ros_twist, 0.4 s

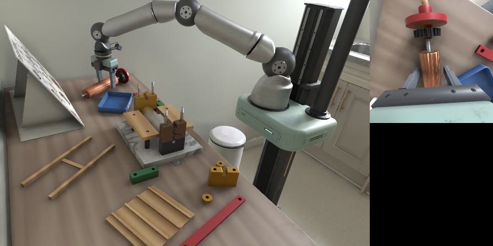R 546 -479 33, -6 -4 -100, -50 87 0, 62. Base. Camera 851 637 506, -48 -72 -50, -86 51 8

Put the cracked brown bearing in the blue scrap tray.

twist: {linear: {x: 0.000, y: -0.001, z: 0.057}, angular: {x: 0.00, y: 0.00, z: 0.00}}
gripper: {position: 0.062}
cmd_vel: {linear: {x: 0.000, y: 0.000}, angular: {z: 0.000}}
